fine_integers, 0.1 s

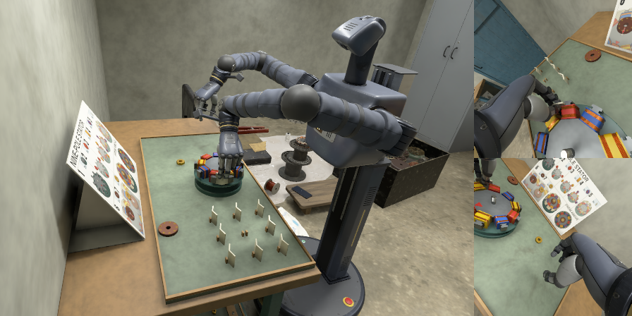R 480 -290 175, 0 1 -100, 92 39 0, 20, tips 15 22 124, 15 72 126, 6 44 74, -10 40 66, -21 39 59. L 510 33 107, 6 6 -100, -19 -98 -7, 0, tips 15 -40 124, 23 -51 126, 6 -52 125, -10 -42 56, -22 -42 51. Base. Camera 795 808 628, -34 -81 -48, -93 34 9
48035,-28976,17482,-17347,-26167,-85,2025,1476,2245,12408,1491,7184,12570,634,4355,7404,-1025,4025,6574,-2142,3896,5929,51050,3291,10660,-30565,2934,-789,0,1481,-4023,12389,2345,-5122,12572,581,-5189,12474,-1040,-4210,5629,-2188,-4160,5124,0,0,0

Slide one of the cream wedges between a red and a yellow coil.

48045,-28934,17495,-17348,-26171,-81,1967,1463,2254,12410,1471,7182,12567,602,4308,7432,-1028,4027,6528,-2072,3893,5882,51058,3288,10377,-30569,2936,-800,0,1615,-5357,11887,2207,-4371,12269,525,-4612,12179,-1060,-4234,5600,-2121,-4071,5190,-3,0,-4
